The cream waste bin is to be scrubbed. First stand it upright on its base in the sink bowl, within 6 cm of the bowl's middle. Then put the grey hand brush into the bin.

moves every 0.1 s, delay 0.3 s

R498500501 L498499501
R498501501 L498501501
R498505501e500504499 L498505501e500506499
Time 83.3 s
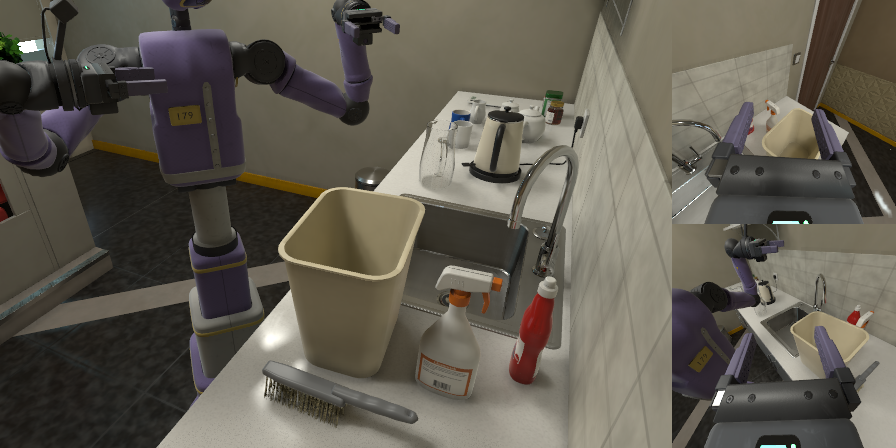C533 R438547419585507552552503415068e375580431 L523537471528507404404505473068e513589524

R498511501e499510499 L498510501e501511498
R498516501e500515499 L498515501e501516498
R498520501e499519499 L498521501e499522498
R498525501e499523500 L498525501e498526498
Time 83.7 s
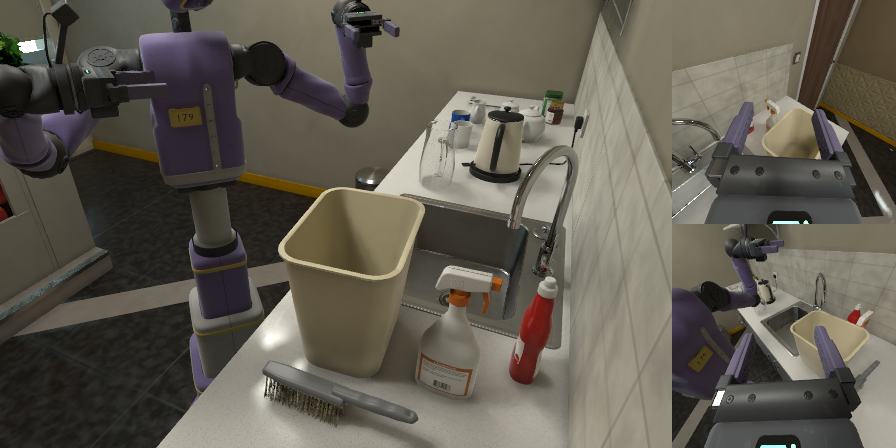C533 R438549419585507552552503415068e375581431 L523539471528507404404505473068e513590523

R498524502e499522500 L498523501e499524498
R498521502e500520499 L499520501e500521498
R499519501e501519499 L499519501e500520499
R499519501e501519499 L498520501e500520499
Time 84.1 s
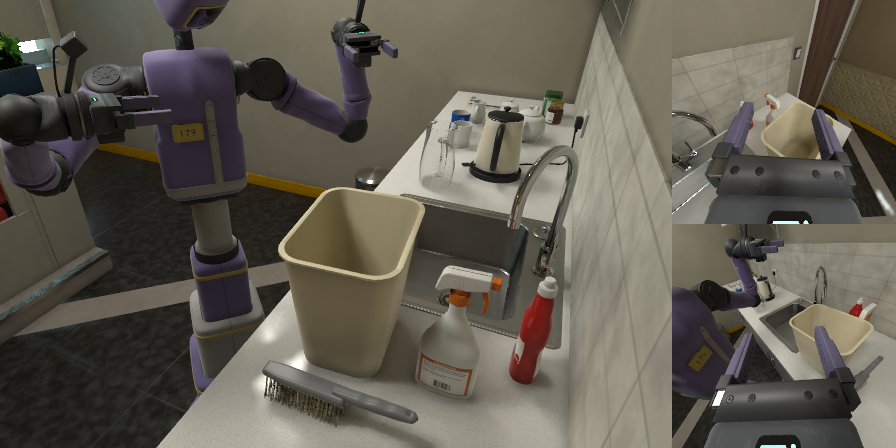C533 R438559419585507552552503415068e374590431 L522549471528507404404505473068e513600522

R498520501e500520499 L498520501e500521499
R498519501e501519498 L498518501e501519499
R498519501e501519499 L498518502e501519499
R498518501e501519498 L498518502e501519499
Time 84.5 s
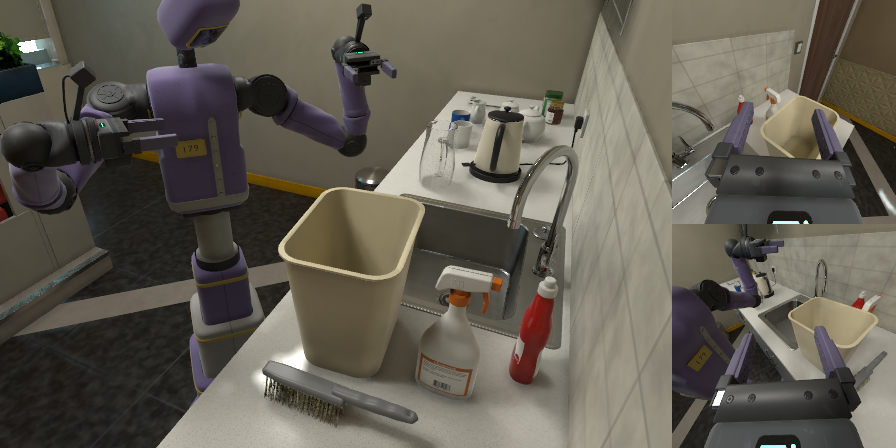C533 R438567419585507552552503415068e374599431 L523557471528507404404505473068e513609522

R498520501e500520499 L498520501e500521498
R499519501e500519499 L499519500e501519499
R499520501e501520498 L499519501e501520499
R498520502e501521498 L498520501e501520498
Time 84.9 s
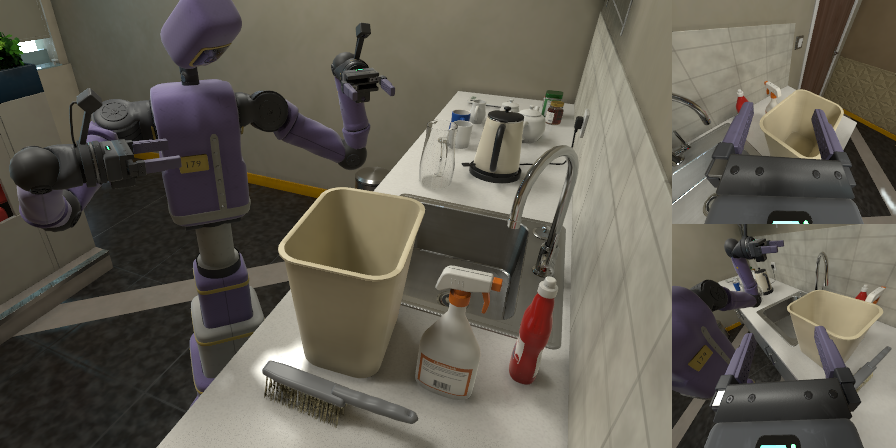C533 R438577419585507552552503415068e373608430 L522567471528507404404505473068e513618521

R498520502e500521498 L498520501e501521498
R498521501e500521498 L498520501e501521498
R498519501e501520498 L498519502e501520499
R498515501e502517497 L499515502e503516500
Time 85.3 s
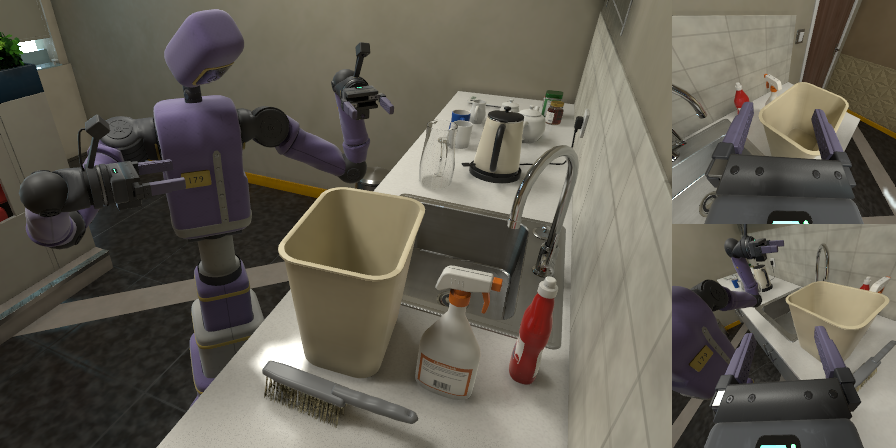C533 R438586419585507552552503415068e373617430 L523577471528507404404505473068e513627521

R499509502e502512497 L499509501e504510500
R499504502 L498504501
hold
hold
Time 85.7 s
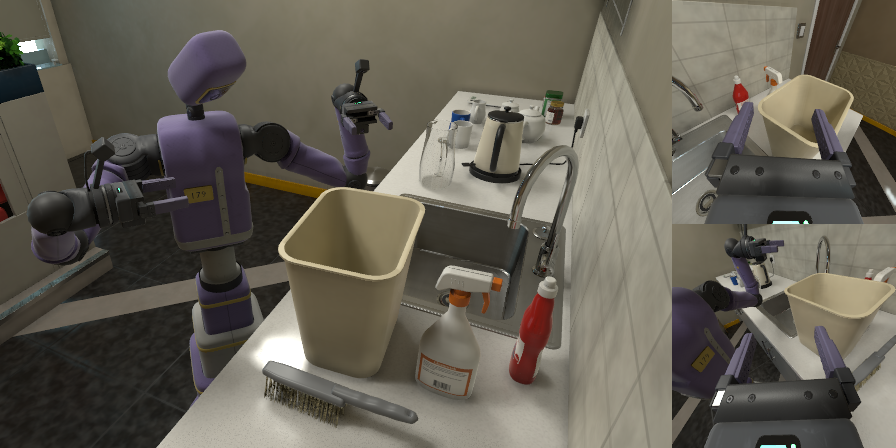C533 R438594419585507552552503415068e372626429 L523584471528507404404505473068e514636520

hold
hold
L508500503501499504482
L518500505503497508500
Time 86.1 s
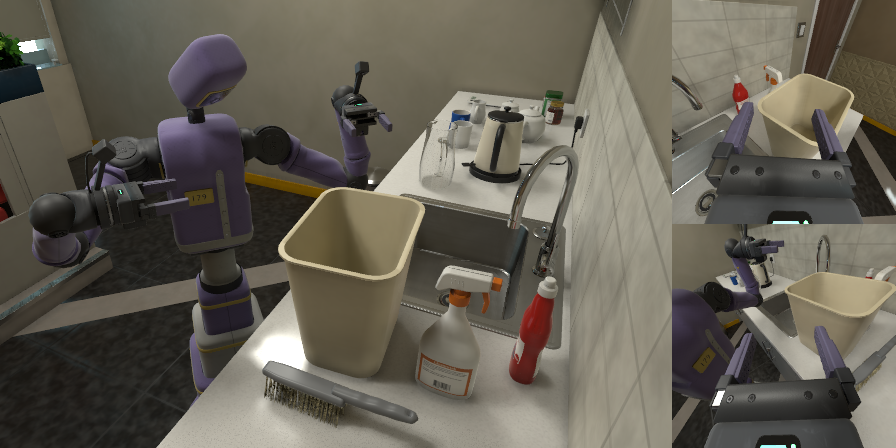C533 R438594419585507552552503415068e372628429 L522585471528507404404505473068e515637520

L521501505504495511500
L520501503505493513500
L516500500505491514500
L510500497505490513500
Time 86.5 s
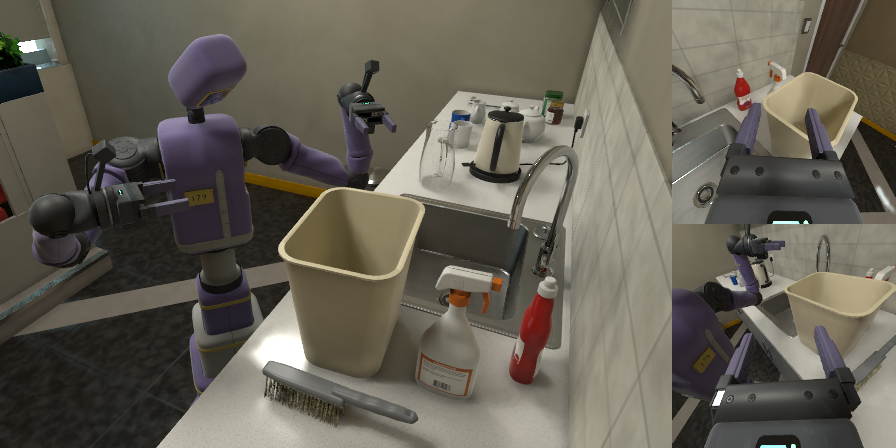C533 R438595419585507552552503415068e372628429 L527585472529511405404499471051e515635521

L505501496505489512500
L501501497506489512500
L498501498507488511500
L496503499507488509500
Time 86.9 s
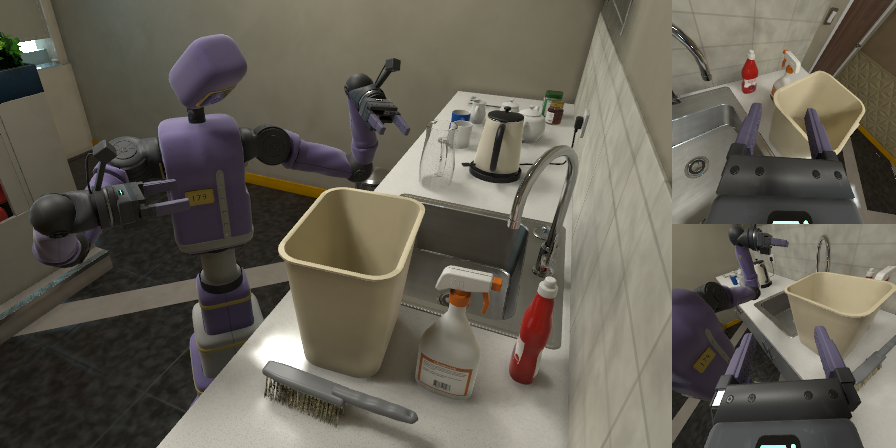C533 R438595419585507552552503415068e372628429 L535586471538526411412481457050e517629524

L492505500508488508500
L490506500510488508500
L487507498511489507500
L485510496511489506500
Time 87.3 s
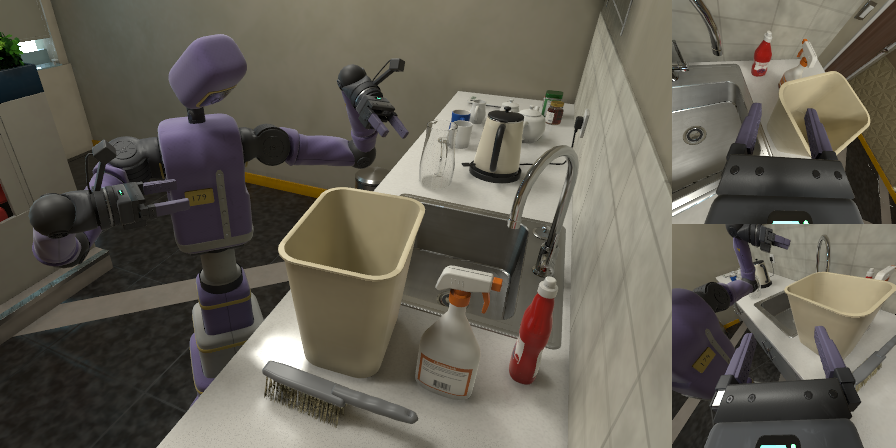C533 R438595419585507552552503415068e372628429 L534587470547542423425473440050e519620527

L484512493511489505500
L482513490511489506500
L481515487511488507500
L481516485510489507500
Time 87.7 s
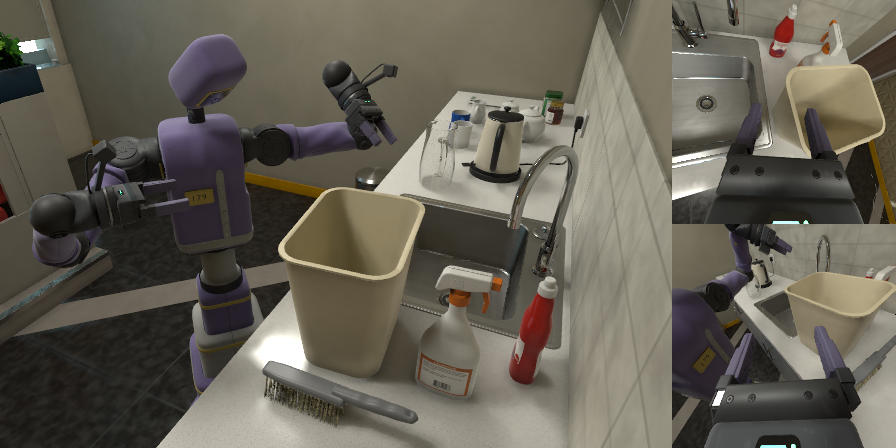C533 R438595419585507552552503415068e372628429 L529591468555559441440478423050e520607529

L482518484509490507500
L485519484508491507500
L491517487505494505500
L496515491503497503500
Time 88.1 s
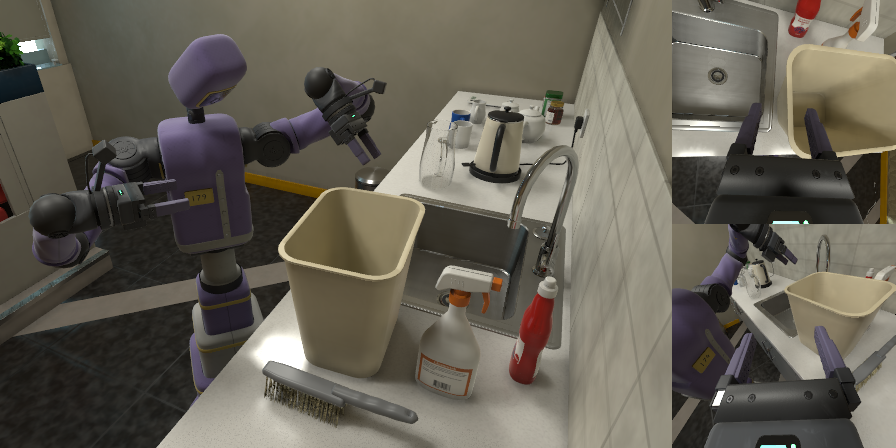C533 R438595419585507552552503415068e372628429 L523597463557571459455486412050e517589527

L499508496501499502500
L499502500
hold
hold
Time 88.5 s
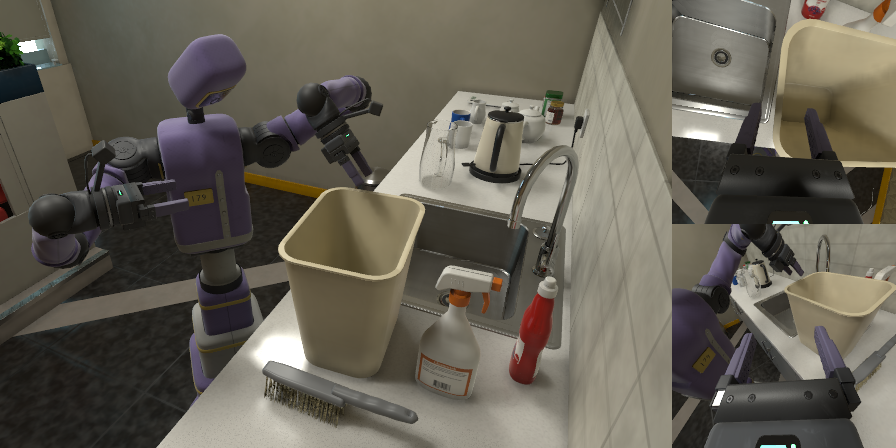C533 R438595419585507552552503415068e372628429 L519606457556578473466491406050e514579520

hold
hold
L499498501
L498498502
hold
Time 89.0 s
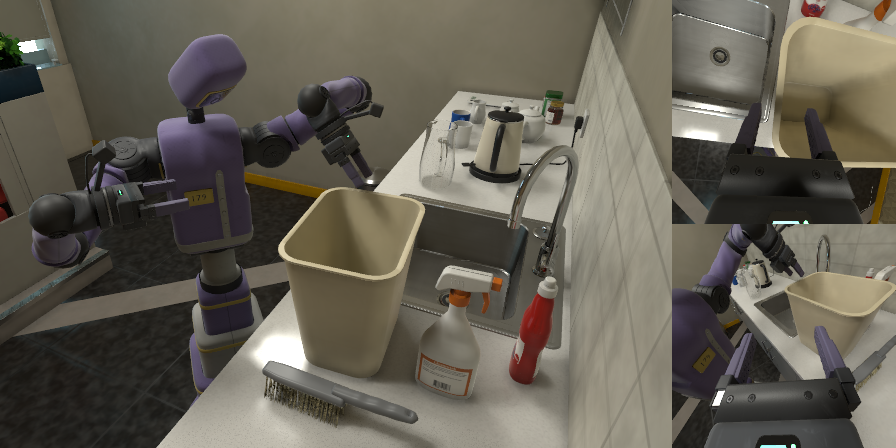C533 R438595419585507552552503415068e372628429 L519606456555579472466491406050e514579520

hold
hold
L503508499
L508517497
L510521496
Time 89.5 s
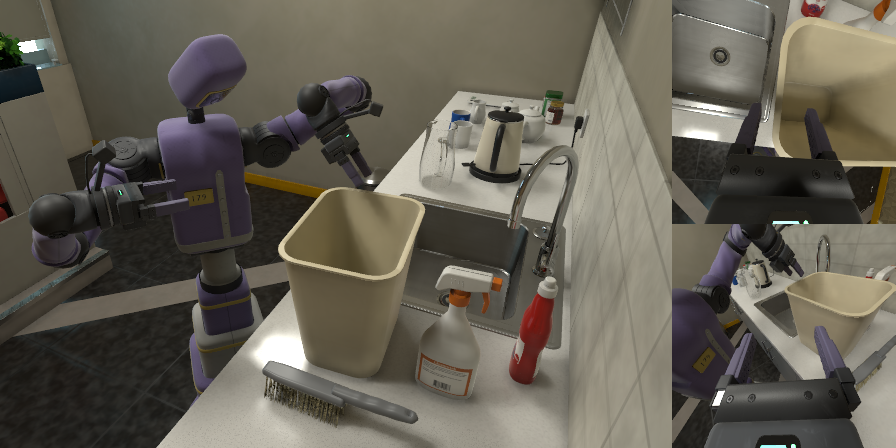C533 R438595419585507552552503415068e372628429 L518606456555579472466491406050e514579520

L509521496
L507518497e505511496
L506513498
L503506500
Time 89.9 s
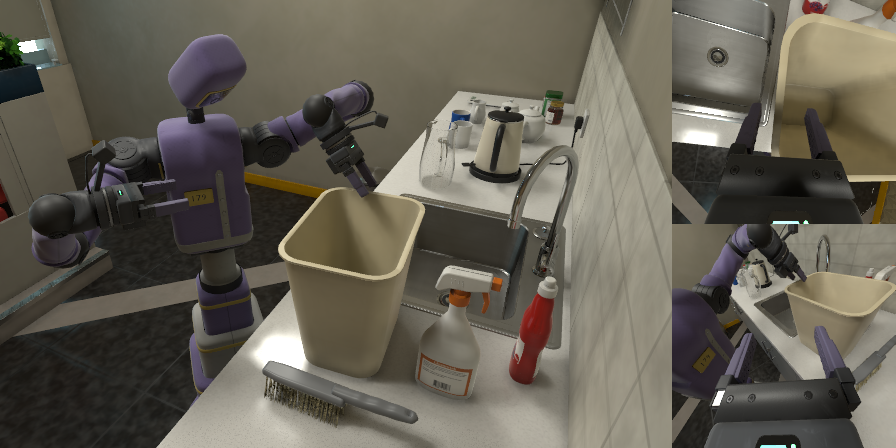C533 R438595419585507552552503415068e372628429 L522612455555579473466491406050e516582520

hold
hold
L498500501500500500460
L499500501500500500460
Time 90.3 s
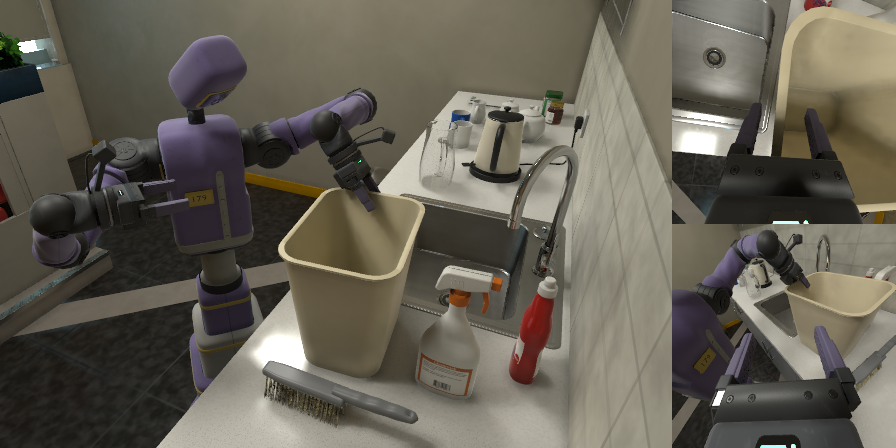C533 R438595419585507552552503415068e372628429 L525619453555579472466491406050e518586519

L499499501500500500460
L499499501500500500460
L499499501500500500468
hold
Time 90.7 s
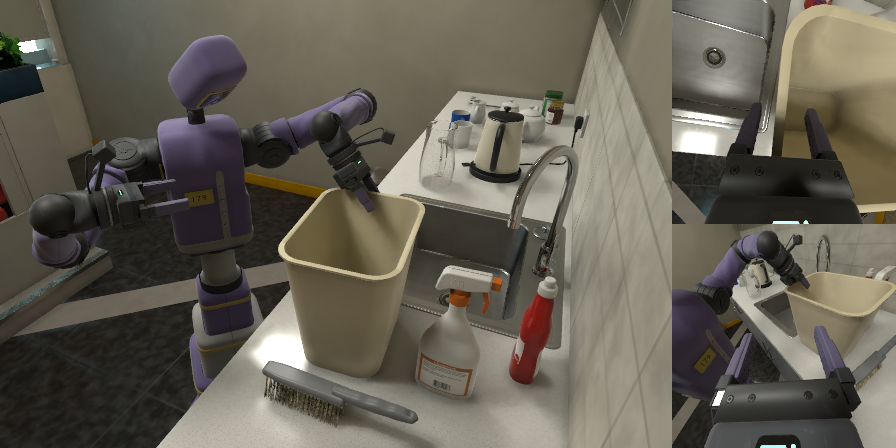C533 R438595419585507552552503415068e372628429 L525619453555579472466491406050e518586519

hold
hold
hold
hold
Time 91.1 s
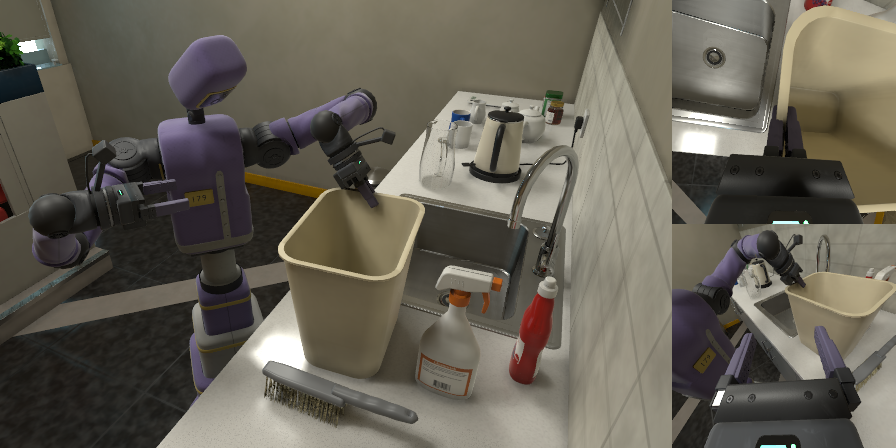C533 R438595419585507552552503415068e372628429 L525619453555579472466491406003e518586519

L498487502
L498476502
L499475501
L499479500
L498487500
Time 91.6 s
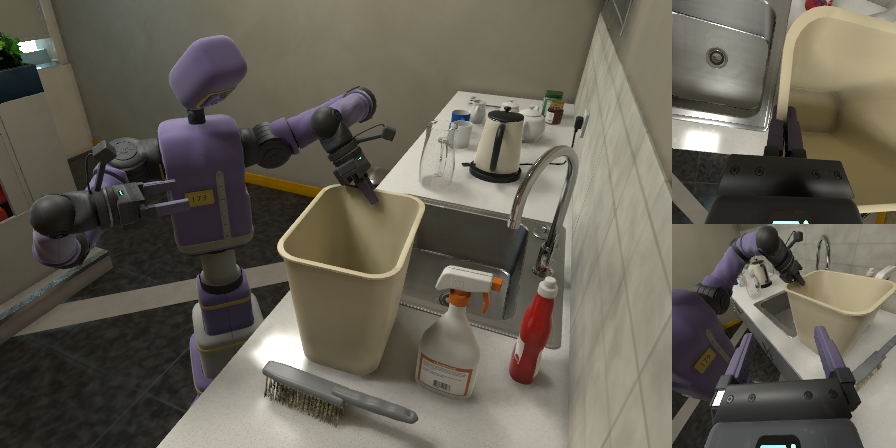C533 R438595419585507552552503415068e372628429 L525617453555580474466492406003e517585519

hold
hold
hold
L499498501498500500500
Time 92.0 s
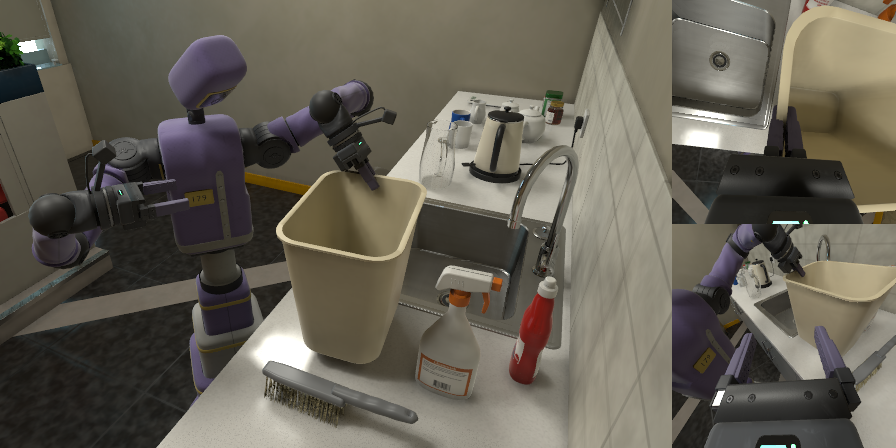C533 R438595419585507552552503415068e372628429 L525609453555579474466492406003e515581519

Le496492502
Le491484504
L498498502498500500500e488481504
Le486480503
L501498507e489487507
